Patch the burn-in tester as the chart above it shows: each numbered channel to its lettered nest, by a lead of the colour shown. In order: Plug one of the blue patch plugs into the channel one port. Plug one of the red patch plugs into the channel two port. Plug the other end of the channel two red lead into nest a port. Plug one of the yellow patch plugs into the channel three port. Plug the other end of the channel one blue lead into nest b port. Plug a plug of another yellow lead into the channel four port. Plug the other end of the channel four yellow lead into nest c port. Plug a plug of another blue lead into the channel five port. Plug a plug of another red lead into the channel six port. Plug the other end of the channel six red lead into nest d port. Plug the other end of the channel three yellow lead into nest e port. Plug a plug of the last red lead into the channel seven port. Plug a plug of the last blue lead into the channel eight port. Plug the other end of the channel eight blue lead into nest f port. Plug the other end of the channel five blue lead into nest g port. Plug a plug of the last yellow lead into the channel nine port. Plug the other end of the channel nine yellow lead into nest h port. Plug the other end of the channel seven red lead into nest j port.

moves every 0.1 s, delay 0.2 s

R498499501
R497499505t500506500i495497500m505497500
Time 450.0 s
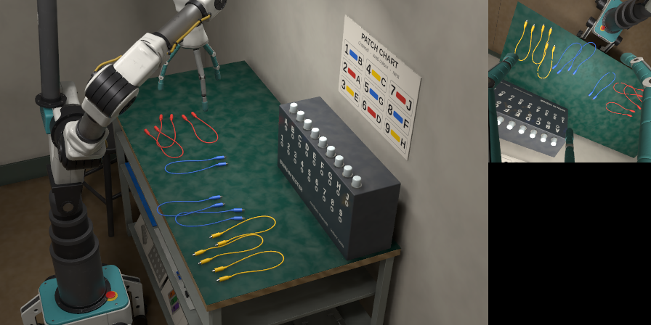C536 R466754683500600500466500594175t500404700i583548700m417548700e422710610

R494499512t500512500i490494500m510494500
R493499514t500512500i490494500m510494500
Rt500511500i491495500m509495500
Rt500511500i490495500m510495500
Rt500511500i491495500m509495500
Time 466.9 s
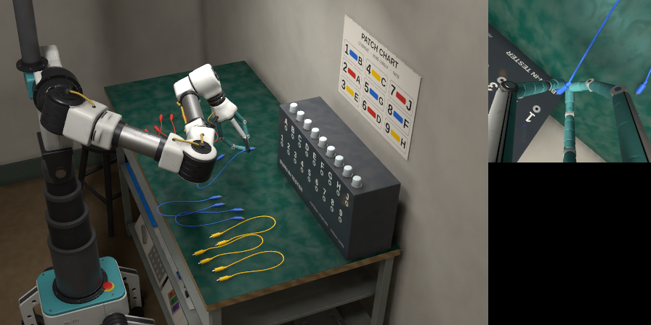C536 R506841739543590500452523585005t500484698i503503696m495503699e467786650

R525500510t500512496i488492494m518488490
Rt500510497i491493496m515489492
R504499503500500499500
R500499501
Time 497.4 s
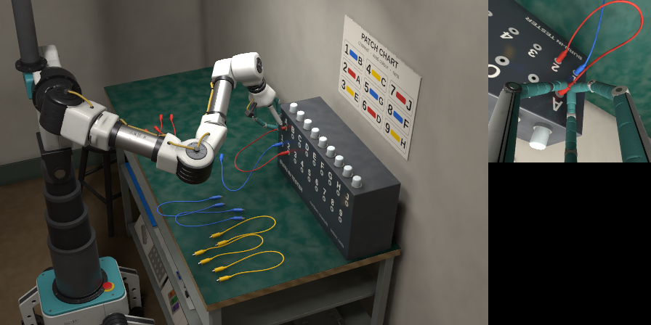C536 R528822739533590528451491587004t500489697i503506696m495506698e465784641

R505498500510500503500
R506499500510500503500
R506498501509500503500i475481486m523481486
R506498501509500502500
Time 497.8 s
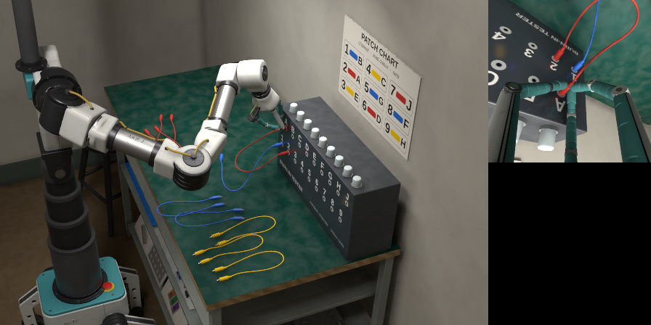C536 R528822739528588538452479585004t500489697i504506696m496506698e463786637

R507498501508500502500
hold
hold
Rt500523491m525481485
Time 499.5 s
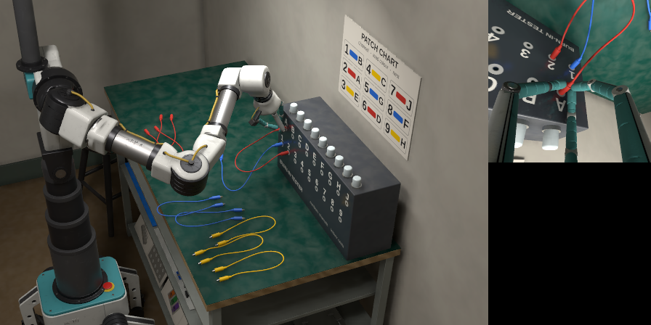C536 R528822739527586542452474584008t500487698i505507697m494507699e462787634

Rt500493500i509503501m491503500
Rt500491501i509503501m490503501
Rt500494502i508502502m492502502
Rt500499501m495500501
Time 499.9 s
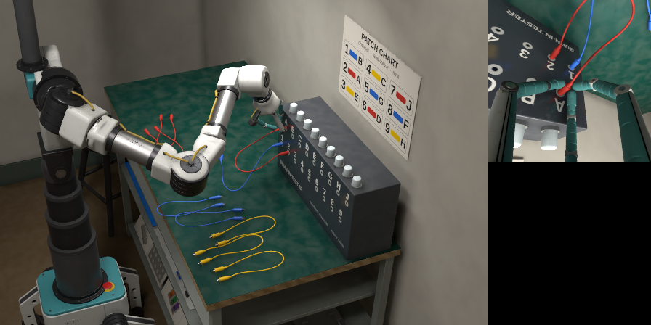C536 R527822739527586543452474584023t500479698i513510698m487510698e462787633

Rt500502501m495500501
R498498501i501500500m495500501
Rm495500501
Rm494500501
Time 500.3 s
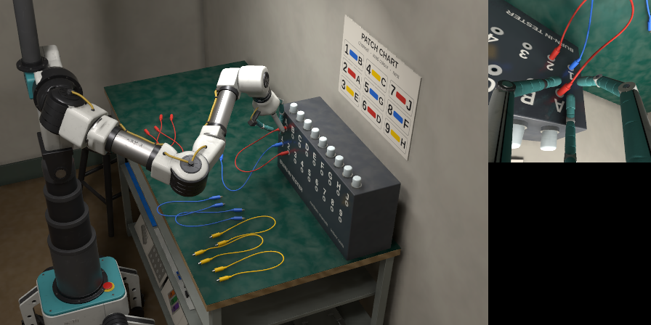C536 R527822739527586543452474584027t500479699i517510699m485510699e462787633

hold
Rm494500501
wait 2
R495490499
R489481497500502500500
R474473491500506500500
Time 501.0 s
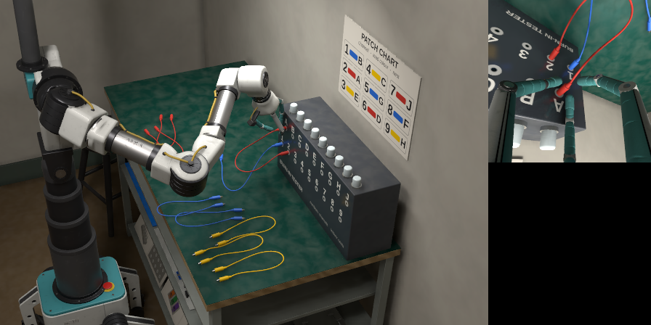C536 R527822739527586543452474584028t500479700i518510699m483510700e462787633

R459473483499512500500m501501500
R451479474498522499500m503500499
R453489466497531499500m504500499
R463501462496537500500
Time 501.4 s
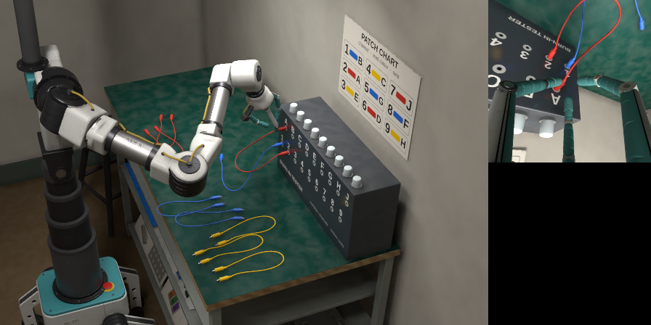C536 R519815735531586540458474587030t500479700i518510699m479511700e460785628

R474511460496540500500
R481516459496542501500
R485518459495543501500e498506500
R486518459495543501500e501495499
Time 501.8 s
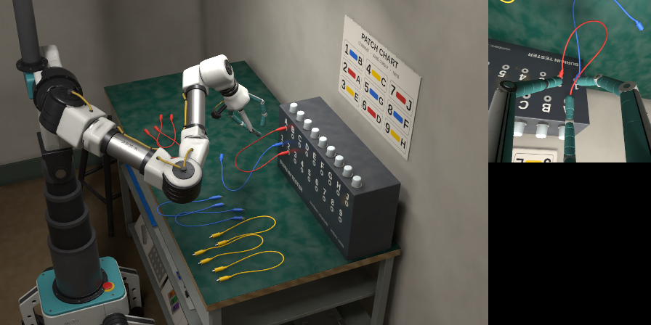C536 R508816720545587519500478598028t500479700i518510699m482510699e458787624

R488518460495543501500e504481496
R489518459496543502500e504473492
R489518458497543502500e504468492
R490518458497543503500e504466493
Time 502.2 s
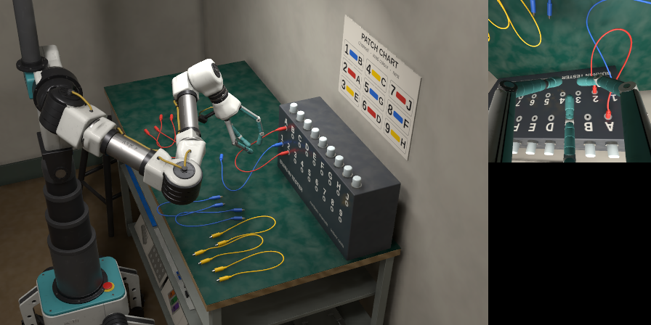C536 R505822707547588497539483590028t500479700i518510699m482510699e459783624

R490518457497543503500e503465493
R491518457498543504500e501466492
R491518457498543504500e499467490
R492518456499543504500e497467489
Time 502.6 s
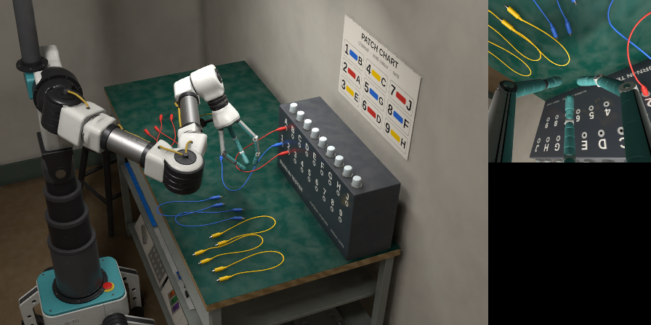C536 R501829691535589471580487559028t500479700i518510699m482510699e460772622

R492518456499543504500e496467489
R492518456500543504500e493470485
R492518455501543504500e491481484
R492518454501543504500e488493480
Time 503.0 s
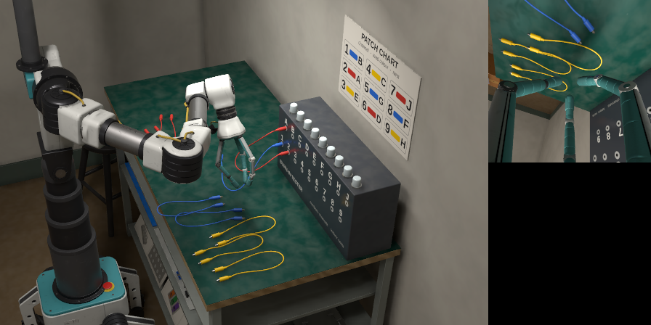C536 R498834678517590460597491522028t500479700i518510699m482510699e459762619

R492518454502542504500e485502477
R492518453502542504500e482506474
R492518453502542504500e481507474
R492518452503542503500e479506473
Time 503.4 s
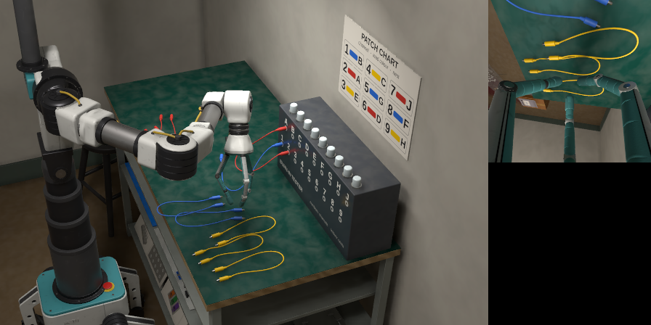C536 R494841661490591459595497470028t500479700i518510699m482510699e455761612

R491518451503542503500
R491519450504542503500
R490520450504542502500
R489525450503538502500
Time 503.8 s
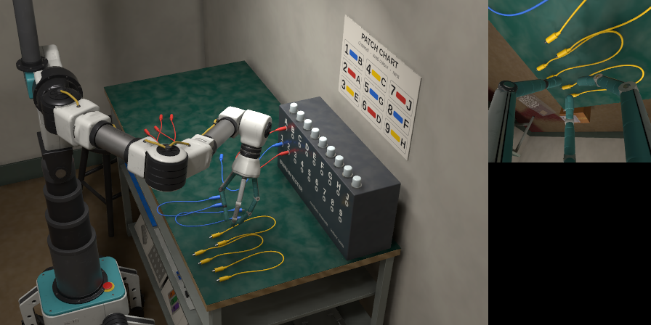C536 R491847648473591470576501435028t500479700i518510699m482510699e448762603

R488530452503532501500
R488531460502521500500
R490528471
R493518483
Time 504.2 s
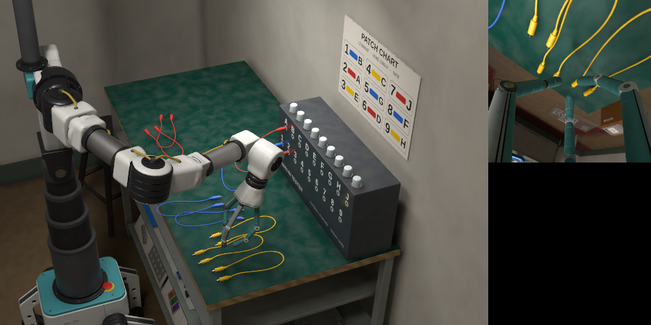C536 R487855634461591487544506410028t500479700i518510699m482510699e439764594

hold
hold
hold
hold
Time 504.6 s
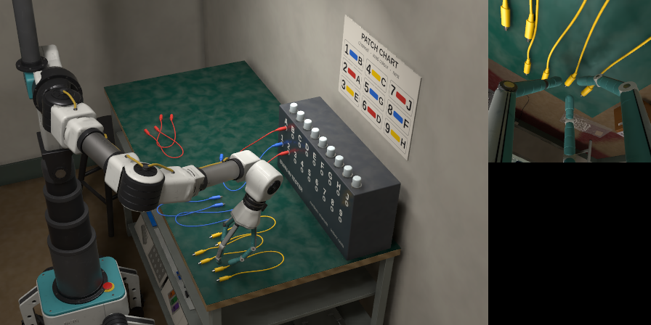C536 R485862628461591490538506408028t500479700i518510699m482510699e436765592

R497508499500501501500
R495517497
R495522497
R497520498
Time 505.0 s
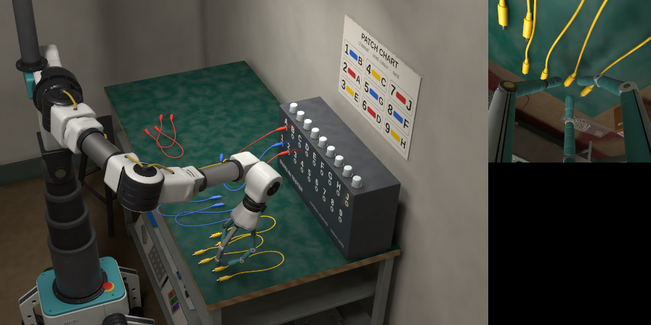C536 R485864627460591490538506408028t500479700i518510699m482510699e437766593

R498515499
R499509500
R497507500i505502503
Ri508503504
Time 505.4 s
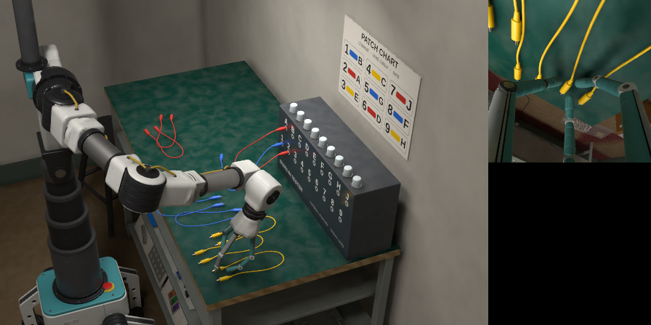C536 R485869627460591490538506408024t500479700i511508696m482510699e437767593

Ri511504505
R497503500i514505506
Ri516506507
Ri518507507
Rt500503500i510503506m502499500
R496505500t500506500i504500504m504498500
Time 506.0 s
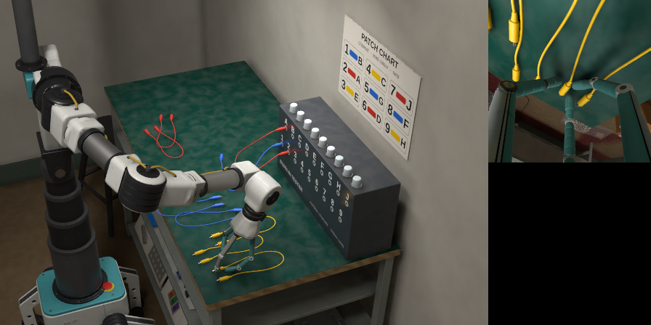C536 R485869627461591490538506408022t500479700i508507696m482510699e437768594

R495507499i503500503m504498500
R495510499t500506500i502500503m504498500
R495514499i502499503m504498500
R495514498500500501500t500505500i502499503m504498500
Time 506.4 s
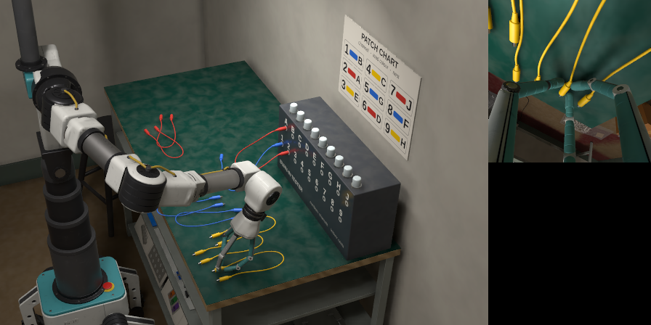C536 R485869627461591491538507408012t500484699i505505697m487508699e437768594

Rt500499500i507501502m504497500
R496514497t500499500m504497500
Ri505499502m501499499
Rt500507499i496495500m509494496
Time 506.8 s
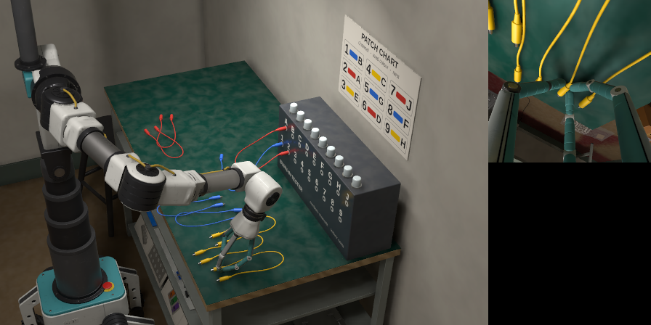C536 R484870627460591492537508408008t500485698i503505696m491506700e438768594

Rt500515496i487490495m518489491
Rt500520494i481486491m524486488
hold
hold
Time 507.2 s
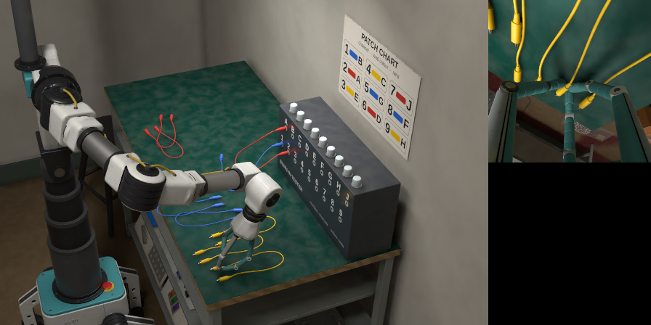C536 R484870628460591492537509408005t500486697i501504696m493504698e438768594

R497502497
R499489497498499500500
R502470499498494500500
R507449502499487499500e500485498
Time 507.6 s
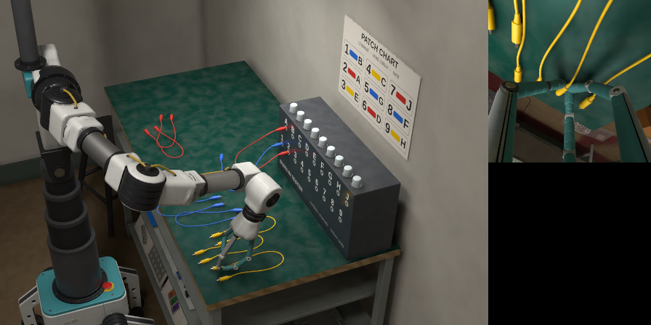C536 R484870627459591492538508408004t500486697i501504696m493504698e438768594

R518436509501476499500t500512496i490491495m515491493
R529435513501467500500
R540439516501461501500
R545443517501458502500t500513496
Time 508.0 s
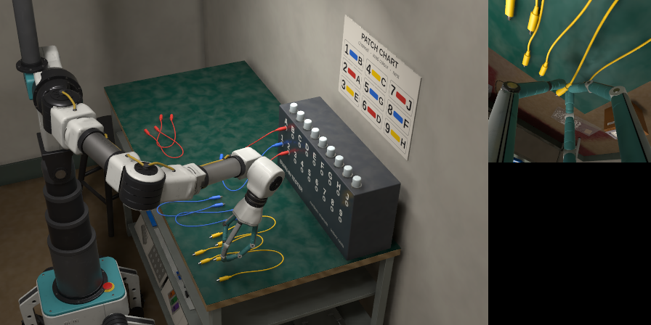C536 R489854628463591484556508418005t500486698i501504696m493504698e439764594

R547445517501456502500
R548447517501456502500
R548447517501455502500e525484530
R548448517501456502500e522480529
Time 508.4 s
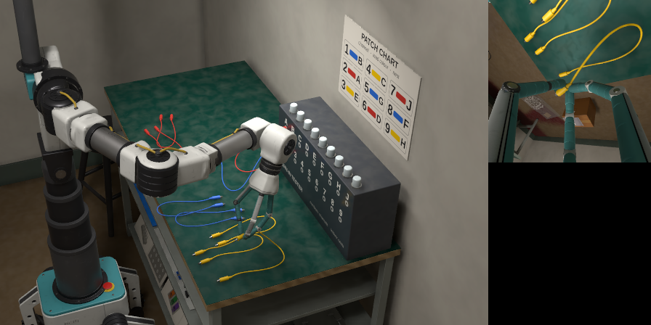C536 R505836632472591470587511452005t500486698i501504696m493504698e448760603

R547448516501455502500e520473527
R545449517500456502500e517474526
R541454519500455502500e513478522
R533462525500456502500e509483517
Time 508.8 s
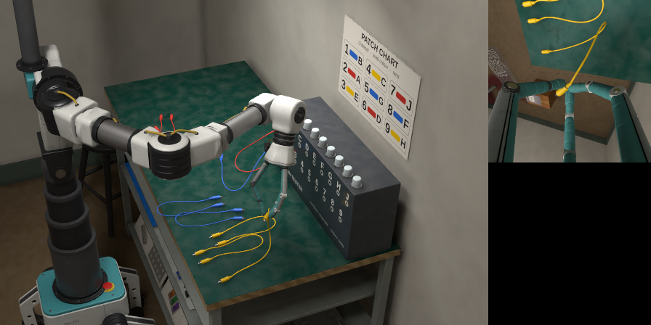C536 R521821636487591461599514498005t500486698i501504696m493504698e455753612

R516480535500455502500
R499497546499455502500
R486512556499455502500
R477520561499456502500t500514495i489490494m516490492
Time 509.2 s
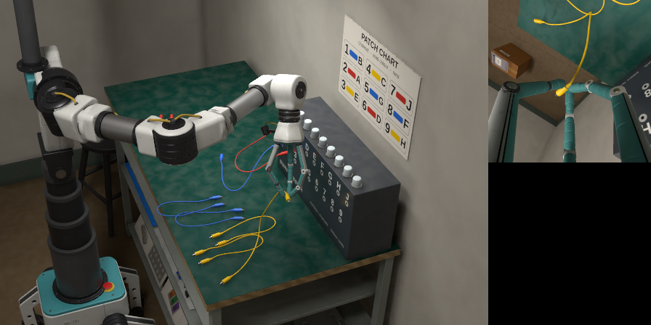C536 R531812646504591459588516544005t500486698i501504696m493504698e457748616

R474525563499456502500t500516494i486489493m518488491e501507499
R473526564499456502500t500518494i484487492m521487490
R472527564499456502500t500519493i483487491m522486489
R472527564498456502500
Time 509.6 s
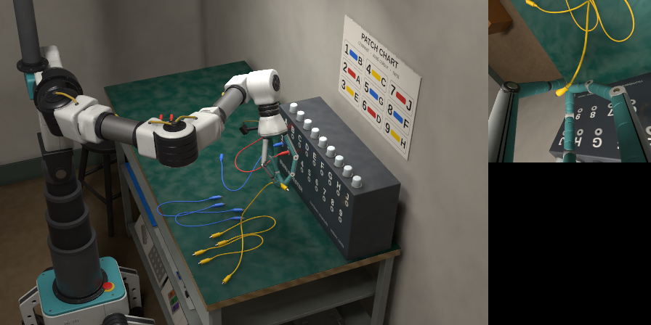C536 R524820668524591465552519583004t500487698i501504696m493504698e457750616

R472527563498456501500
R473526563498456501500
R473526563498456501500
R476527562498456501500
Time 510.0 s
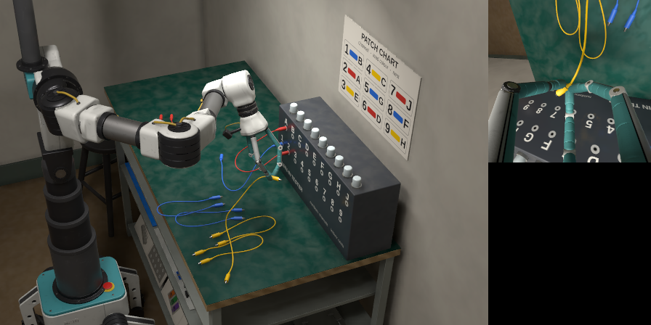C536 R517829689537590477507522597004t500487698i501504696m493504698e459754619

R485527562498457500500
R497527560499459500500t500513496i490491495m514491494
R519523552499467500500
R537519541500477500500e511507524
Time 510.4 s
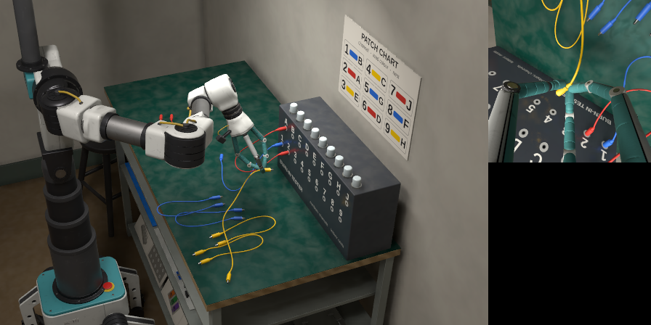C536 R513837707543590491468524591005t500487698i501504696m492504698e462758625

R544512529500487500500t500515495i488489494m518489492
R539507520t500517494i485488492m520488490
R525501512t500519493i483487491m522486489
R512499506t500516494i486488493m518488491
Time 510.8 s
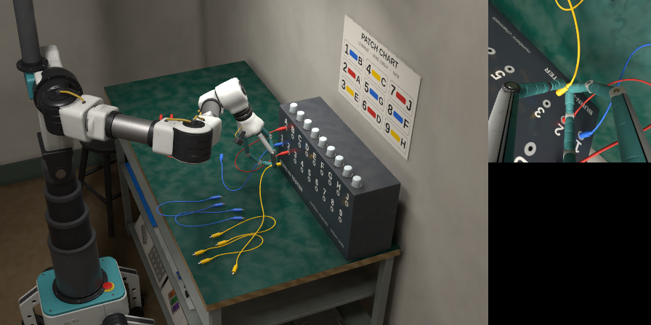C536 R525843718543590499450525583005t500487698i501504697m493505699e466760633

Rt500513496i490491495m515491493
hold
hold
R499499500t500516494i487489493m518489491
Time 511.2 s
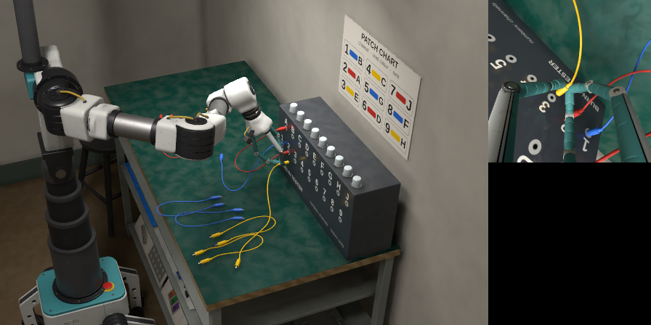C536 R529843720543590500449524583005t500487698i501504697m492505699e467760635

R501498501500499499500t500518494i485488492m521488490
R503498501499498499500t500518493i485487491
R505497501499497500500m521487489
R506497502499497500500
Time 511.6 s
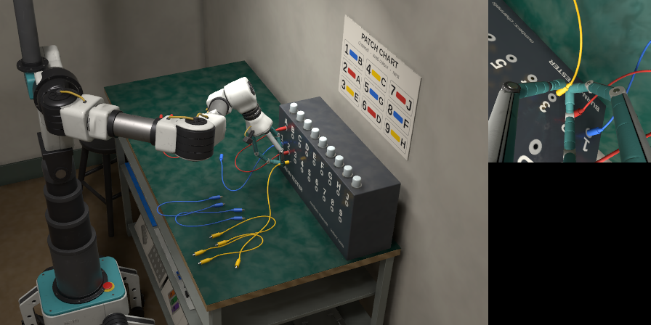C536 R529843720544590500449525582004t500487698i501504697m493505699e467760635

R507497503499498500500
R506498503i485487492
R506498503501500500500
R505498502504500501500
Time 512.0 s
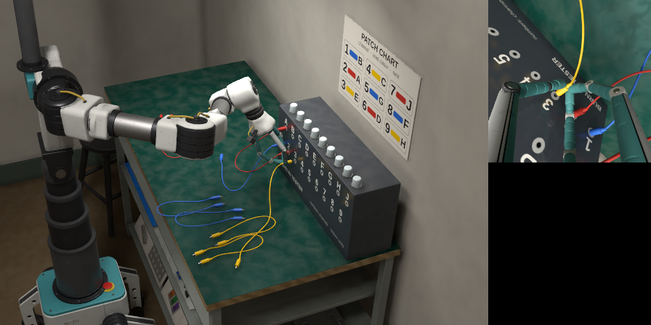C536 R531842720544590500447526581004t500487698i500504696m493505699e467760636

R504498501507500502500
R504498500508500503500t500519493i483486490m523486488
R505498500510500504500t500522491i480484488m526484486
R505497500510500504500t500524490i476482486m529482484
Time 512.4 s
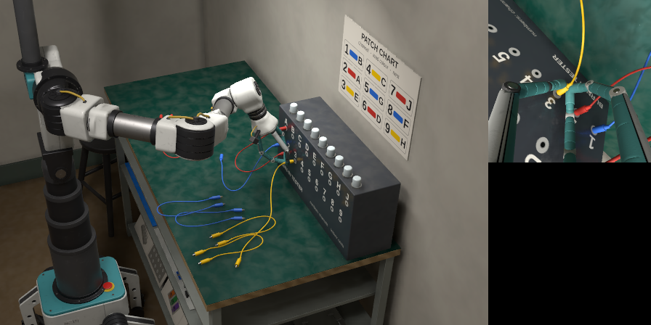C536 R533842721541591506446519582004t500488697i501505697m493505699e466760634

R505497499511500504500t500525490i475481485m530482483
R505497499511500504500m530481483
R505497499511500503500
R505497499511500503500
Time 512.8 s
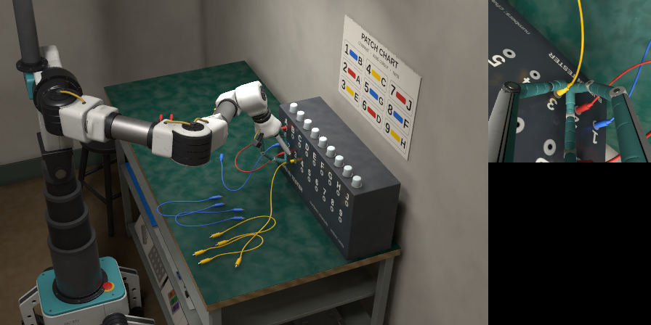C536 R533842721537592515446508583004t500489697i501505697m494505698e464762629

R505497500511500503500
R506497500511500504500
R506498500511499504500
R505498499510500503500e495501490
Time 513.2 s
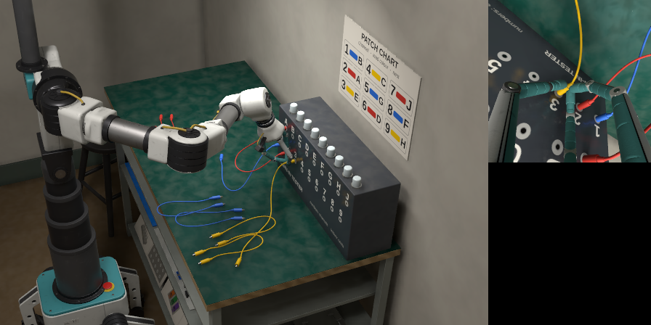C536 R534842721533591525445496584004t500488697i501505697m494505698e462763625

R505498499510500503500
R505497499510500503500
R505497500510500503500
R505497500510500503500
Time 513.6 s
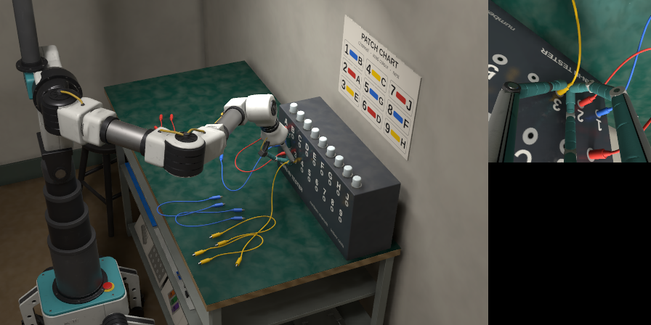C536 R535842721528589536446484582003t500489697i502505697m494506698e461763621

R506497500509500502500
R506497501507500502500
R506496501505500501500
hold
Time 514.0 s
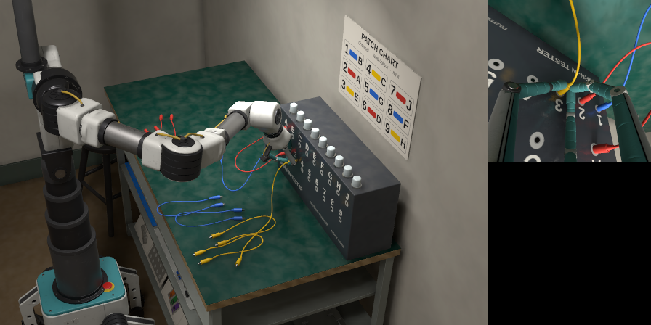C536 R535842721526586543446475581003t500489697i503506697m495506698e459765619

hold
Rt500522491i472481484
hold
hold
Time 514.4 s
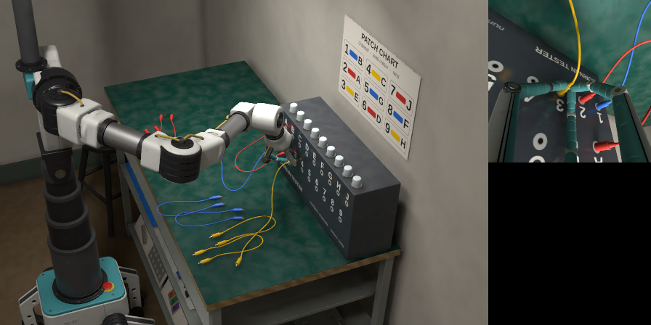C536 R535842721524586545447473580003t500490697i503506697m496506698e459765618

R500497501t500511496i485490493m514490493
R497497500t500500501i500500501m500499500
Rt500499500i501500500m499500500
Rt500498500i501500500m499500500
R497498500t500498499i501500499m499501499
Rt500498500i502501500m498501500
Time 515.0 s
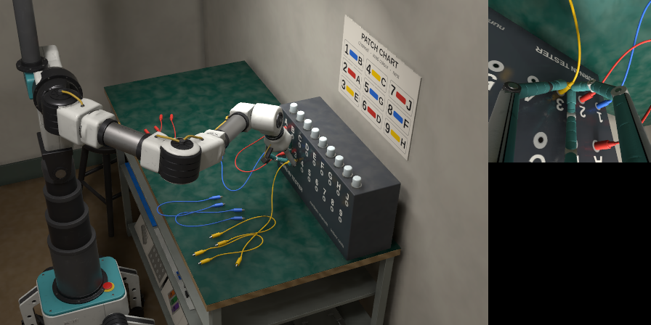C536 R535841720525585545446473580008t500488697i505507698m494507699e458765617

Rt500493501i511504500m491504500
Rt500493502i512503501m490503501
Rt500495502i509502501
R498497501t500500501i503500501
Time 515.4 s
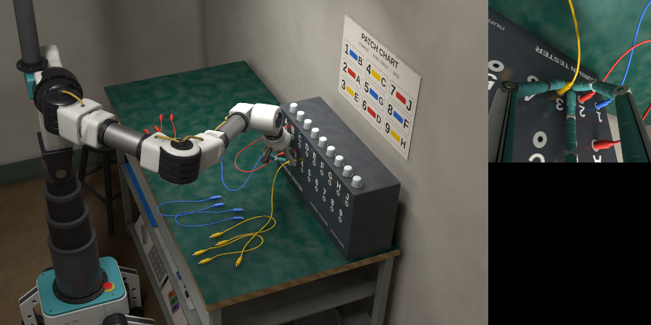C536 R535841720525585546446473580019t500482698i512510698m488509699e458765617

R494490499t500501501
R487481497
R471474491499497499500m499500500
R455469486498494499500
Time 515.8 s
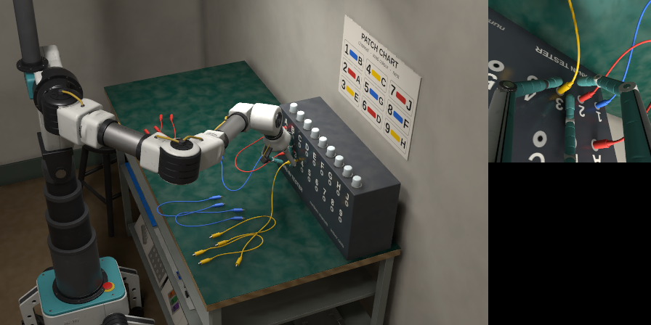C536 R534840720525585545446473580027t500480699i517510699m483510699e457764616

R441467488497489498500e477486468
R432467494495485498500t500499500e478485471
R427470505494480497500e483486479
R427474516493477496500
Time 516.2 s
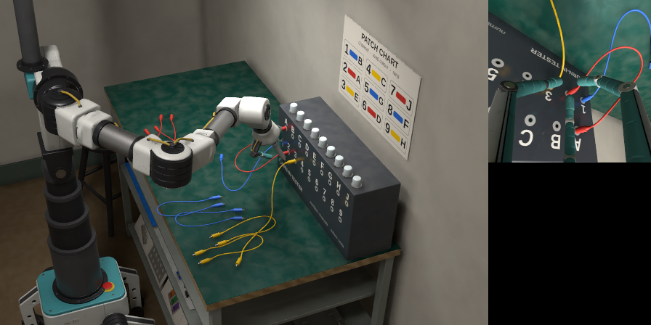C536 R521831716524586545441476577027t500480700i517510699m483510699e451760606

R430485530492474495500
R436499541492473494500
R443513551493472493500
R450524557494473493500e528506539
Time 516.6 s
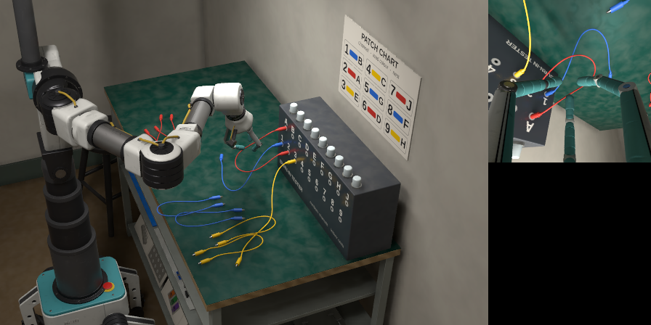C536 R496824723516589543420486558028t500479700i517510699m482510699e451757606

R461534560494473492500e531510548
R473542560495473492500e531513554
R488551558496473492500
R499556554497474492500
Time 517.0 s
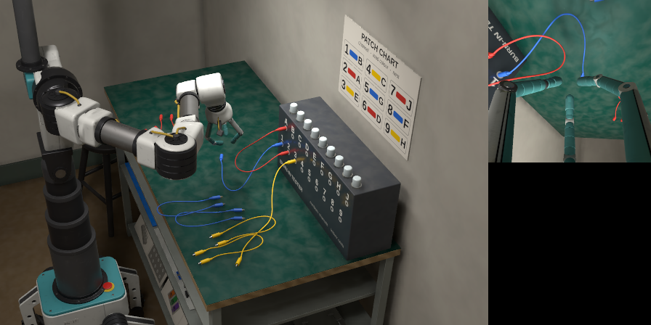C536 R483832739512590541407495536028t500479700i517510699m482510699e461760621

R502559548498477492500
R499558542498482493500
R492549532499488495500i501500500
R488538522
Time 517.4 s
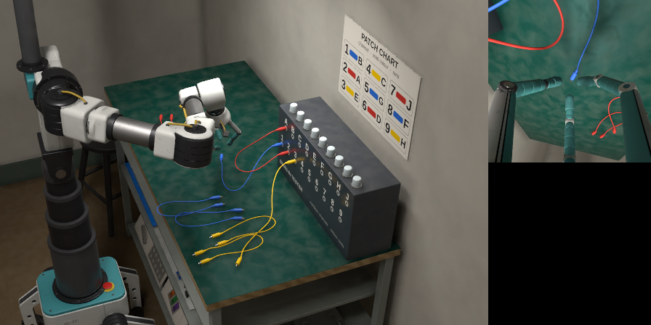C536 R482850755508591540401504510028t500479700i517510699m482510699e467768638

R489523512
hold
hold
R498500501
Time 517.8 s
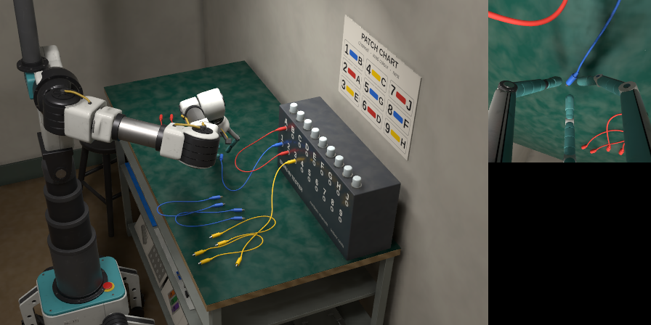C536 R479862762507591540400507502028t500479700i518510699m482510699e468774644

hold
hold
R498507502500503500500
R497515504500504501500
R497520503500504501500
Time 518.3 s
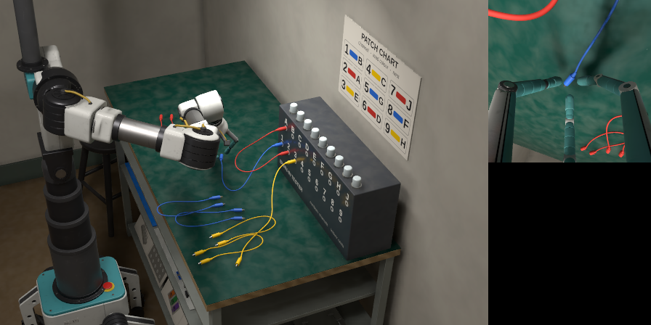C536 R479863763508591541400507502028t500479700i518510699m482510699e468775644

R498519503
R498514501
R499510501e499503501
R499507501i504502503
